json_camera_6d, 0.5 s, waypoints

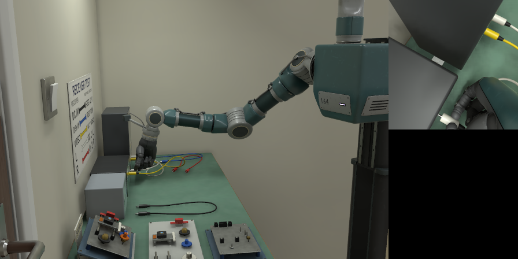R -217 161 1444, -20 88 -44, -17 41 90, 0, tips 19 36 106, 19 56 108, 7 45 63, -10 43 56, -22 42 51. Base. Camera 495, -1 -98 -21
{"arm": {"position": [-0.217, 0.161, 1.444], "rotation": [-0.965, -0.253, -0.068, -0.169, 0.407, 0.898], "gripper": 0.000, "thumb": [0.019, 0.036, 0.106], "index": [0.019, 0.056, 0.108], "middle": [0.007, 0.045, 0.063], "ring": [-0.010, 0.043, 0.056], "little": [-0.022, 0.042, 0.051]}, "base": [0.000, 0.000, 0.000]}

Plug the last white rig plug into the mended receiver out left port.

{"arm": {"position": [-0.230, 0.160, 1.441], "rotation": [-0.966, -0.252, -0.058, -0.160, 0.404, 0.901], "gripper": 0.000, "thumb": [0.022, 0.061, 0.088], "index": [0.024, 0.034, 0.091], "middle": [0.007, 0.044, 0.063], "ring": [-0.011, 0.043, 0.055], "little": [-0.021, 0.041, 0.051]}, "base": [0.000, 0.000, 0.000]}
